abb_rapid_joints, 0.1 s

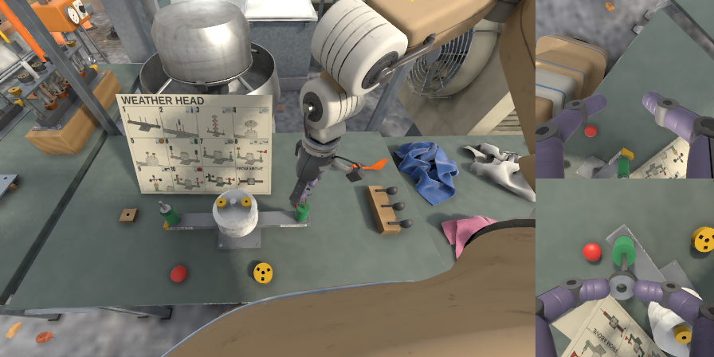R joints 117 29 -113 130 -68 12 70, 295 -205 188, -1 0 -100, -50 87 1, 18, tips 0 -20 130, 0 14 131. L joints 146 58 -137 117 -81 25 -20, 317 413 266, 0 0 -100, 94 34 0, 33, tips 0 25 146, 0 -24 146. Torso joints 598. Base. Camera 84 -27 598, 55 -22 -81, -37 -93 0
T_ROB_R: MoveAbsJ [116.6,28.6,-112.7,130.4,-67.8,11.5,69.5], vmax, fine, tool0;
T_ROB_R: g_MoveTo 18.0;
T_ROB_R: Set_thumb [0.0,-20.3,130.0];
T_ROB_R: Set_index [0.0,14.3,130.7];
T_ROB_L: MoveAbsJ [146.3,58.0,-136.9,117.4,-81.1,24.7,-20.2], vmax, fine, tool0;
T_ROB_L: g_MoveTo 32.8;
T_ROB_L: Set_thumb [0.0,25.0,146.0];
T_ROB_L: Set_index [0.0,-24.4,146.4];
Set_torso [598.1];
Set_base [0.0,0.0,0.0];

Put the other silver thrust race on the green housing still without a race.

T_ROB_R: MoveAbsJ [115.8,28.4,-113.0,130.4,-67.7,10.6,69.6], vmax, fine, tool0;
T_ROB_R: g_MoveTo 3.1;
T_ROB_R: Set_thumb [0.0,-16.1,127.8];
T_ROB_R: Set_index [0.0,6.6,126.6];
T_ROB_L: MoveAbsJ [146.3,58.0,-136.9,117.3,-81.1,24.7,-20.2], vmax, fine, tool0;
Set_base [0.0,0.1,0.0];
